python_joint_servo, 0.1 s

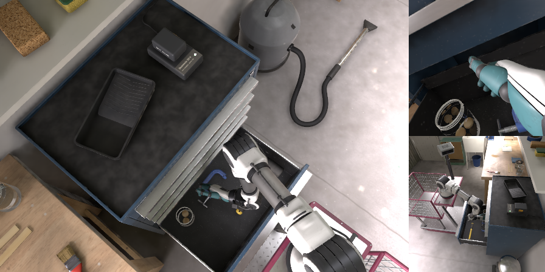R joints 20 105 -2 101 136 84 -129, 684 -69 157, 27 79 -55, 95 -32 -1, 0, tips 64 95 79, 23 80 104, 4 84 111, -13 78 106. Camera 543 67 1673, 21 -24 -95, -78 -63 -1
arm.servo_j([0.342, 1.839, -0.036, 1.759, 2.379, 1.459, -2.256])
arm.gripper.move(0.000)
arm.move_thumb(0.064, 0.095, 0.079)
arm.move_index(0.023, 0.080, 0.104)
arm.move_middle(0.004, 0.084, 0.111)
arm.move_ring(-0.013, 0.078, 0.106)

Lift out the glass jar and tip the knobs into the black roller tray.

arm.servo_j([0.327, 1.841, -0.025, 1.749, 2.394, 1.442, -2.266])
arm.move_ring(-0.013, 0.078, 0.105)
